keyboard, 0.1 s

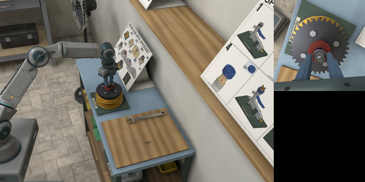R -117 1085 1302, 1 100 2, 66 -3 75, 29. Base. Camera 2067, 3 66 75, 100 -4 0

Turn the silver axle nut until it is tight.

> f1 q1
